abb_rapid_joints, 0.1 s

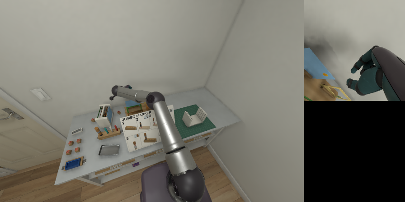R joints -11 73 48 46 76 -63 -137, 777 227 222, 19 -55 -81, 97 22 8, 6, tips 15 32 125, 15 61 125, 6 44 75, -10 40 66, -21 39 59. Torso joints 810. Base. Camera 24 143 856, 70 -11 -71, -15 -99 0
MoveAbsJ [-11.0,73.3,48.2,46.5,76.2,-63.4,-136.6], vmax, fine, tool0;
g_MoveTo 5.7;
Set_thumb [14.7,31.9,124.6];
Set_index [15.4,61.2,125.2];
Set_middle [6.1,44.0,74.5];
Set_ring [-9.8,39.9,66.1];
Set_little [-21.5,39.2,59.4];
Set_torso [809.7];
Set_base [0.0,0.0,0.0];

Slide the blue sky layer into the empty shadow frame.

MoveAbsJ [-15.4,80.9,46.2,35.4,74.3,-60.5,-139.3], vmax, fine, tool0;
g_MoveTo 6.1;
Set_thumb [14.6,31.7,123.9];
Set_index [15.1,61.9,125.3];
Set_middle [6.0,43.8,74.4];
Set_ring [-9.9,40.0,65.6];
Set_little [-21.3,39.2,59.5];
Set_base [0.0,-0.1,0.0];
